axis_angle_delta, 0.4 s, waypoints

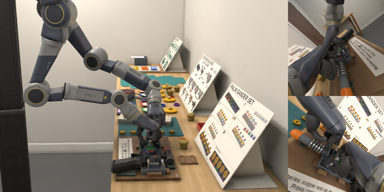R 413 -231 26, 8 -2 -100, 96 -26 8, 1, tips 17 34 106, 18 57 108, 6 44 68, -10 42 60, -21 40 55. L 438 -175 45, -10 -37 -92, 24 89 -38, 0, tips 21 -44 80, 17 -51 125, 6 -44 74, -10 -40 66, -22 -39 59. Base. Camera -35 -1525 614, 30 92 -27, 95 -30 1

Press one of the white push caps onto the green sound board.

right position: 0.1 -0.1 -0.1; rotation: 0.65 0.76 -0.05 0.1; gripper: 0.5; thumb: 0.0 -0.2 0.0; index: 0.0 0.3 0.0; middle: 0.0 0.0 -0.1; ring: -0.1 0.0 -0.1; little: 0.0 0.0 0.0
left position: -0.1 0.0 -0.8; rotation: 0.96 -0.24 0.16 0.7; thumb: 0.0 0.0 0.1; index: -0.2 -0.8 0.1; middle: 0.0 0.0 0.0; ring: 0.0 0.0 0.0; little: 0.0 0.0 0.0
base: 0.0 0.0 0.0
